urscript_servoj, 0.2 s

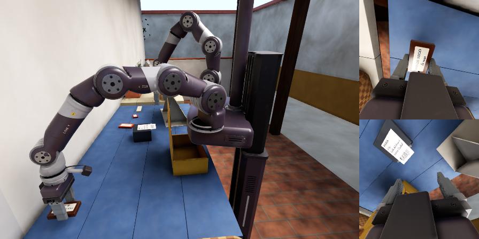R joints 9 0 33 112 0 34 6, 359 -233 1017, 1 0 -100, -25 -97 0, 92. L joints 31 64 11 65 0 41 -14, 499 451 846, 0 0 -100, 30 -95 0, 53. Torso joints 748. Base. Camera 43 809 1344, 17 -91 -39, -98 -18 -1
servoj([0.1502, 0.0003, 0.5779, 1.9616, -0.0015, 0.5908, 0.1077]) # right
rq_move(6) # right
servoj([0.5399, 1.1118, 0.1844, 1.1276, 0.0061, 0.7143, -0.2389]) # left
rq_move(111) # left
set_torso([0.748])
set_base([0.000, 0.000, 0.0000])

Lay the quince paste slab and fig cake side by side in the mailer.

servoj([0.1505, 0.0032, 0.5783, 1.9591, -0.0012, 0.5898, 0.1073]) # right
servoj([0.5830, 1.0222, 0.1584, 1.1564, 0.0063, 0.8037, -0.4823]) # left
rq_move(122) # left
set_base([0.000, 0.000, -0.0001])
